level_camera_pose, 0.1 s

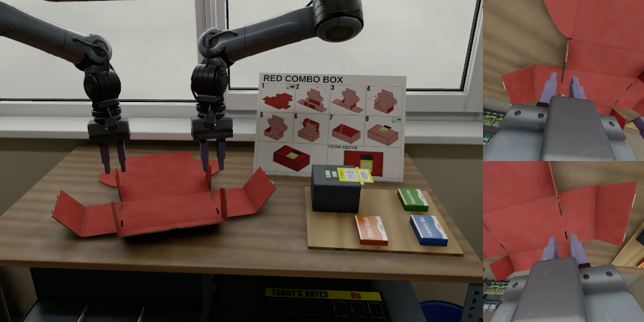R -76 450 994, 0 100 -7, 98 2 21, 28. L -327 467 1025, 4 100 -8, 98 -3 20, 28. Base. Camera 561, -1 41 91, 100 1 0
R481612498500600493598502521028 L418617506504600492598497520028 B500500500

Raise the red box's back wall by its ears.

R479612512500599487598503522029 L417616511506599488597497522030
